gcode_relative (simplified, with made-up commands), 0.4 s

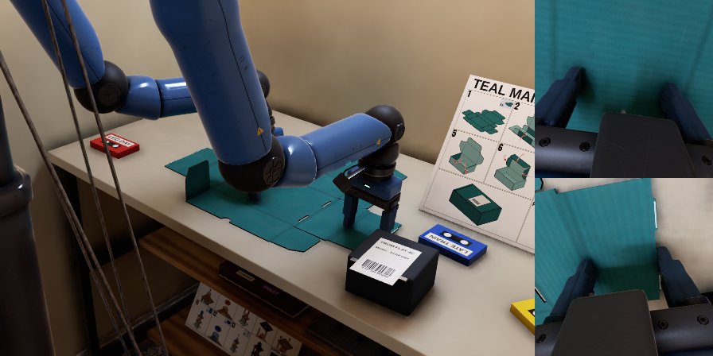R 512 -243 17, 1 6 -100, 0 -100 -6, 72. L 514 10 18, 0 -25 -97, -100 0 0, 93. Base. Camera -429 -801 680, 67 58 -46, 66 -75 2

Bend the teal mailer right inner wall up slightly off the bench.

T1 G91 G1 X-0.2 Y3.4 Z16.2 A0.0 B0.0 C0.0 S70.0
T2 G91 G1 X0.0 Y0.0 Z0.0 A0.0 B0.0 C0.0 S94.0
